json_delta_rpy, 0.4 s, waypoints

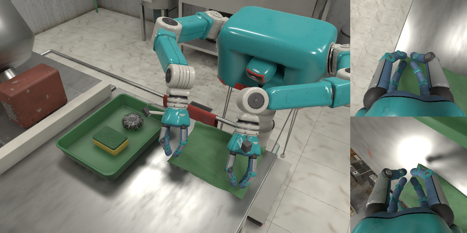R 703 -51 48, 54 24 -80, -81 42 -42, 16, tips 0 -15 123, 14 0 123, 0 15 123, -14 0 123. L 697 149 47, 58 21 -79, 76 -48 43, 15, tips 0 14 123, 14 0 123, 0 -14 123, -14 0 123. Camera 1172 270 672, -63 -42 -65, -55 83 0

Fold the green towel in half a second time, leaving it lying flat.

{"right": {"position": {"x": -42.7, "y": 47.2, "z": -9.1}, "rotation": {"roll": -1.6, "pitch": 4.3, "yaw": 4.0}, "grip": 0.01, "thumb": {"thumb_x": 0.0, "thumb_y": 4.9, "thumb_z": -1.2}, "index": {"index_x": -6.6, "index_y": 0.0, "index_z": -2.5}, "middle": {"middle_x": 0.0, "middle_y": -6.6, "middle_z": -2.0}, "ring": {"ring_x": 7.0, "ring_y": 0.0, "ring_z": -2.3}}, "left": {"position": {"x": -90.4, "y": -30.3, "z": 6.1}, "rotation": {"roll": -0.9, "pitch": 3.1, "yaw": -9.3}, "grip": 0.08, "thumb": {"thumb_x": 0.0, "thumb_y": -1.8, "thumb_z": 0.0}, "index": {"index_x": -2.6, "index_y": 0.0, "index_z": 0.0}, "middle": {"middle_x": 0.0, "middle_y": 2.9, "middle_z": -0.1}, "ring": {"ring_x": 1.5, "ring_y": 0.0, "ring_z": 0.1}}}
